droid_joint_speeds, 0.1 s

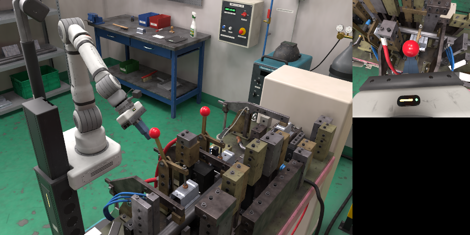R joints 104 -11 125 -139 -36 -62, 36 -446 1295, 23 -64 -73, -94 -35 1, 0. Torso joints 602. Base. Camera -597 -1150 1933, 64 58 -51, 68 -73 2

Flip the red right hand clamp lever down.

[-0.04, 0.13, -0.15, 0.10, 0.04, -0.04, 0.99, 0.000, 0.000, 0.000, 0.00]
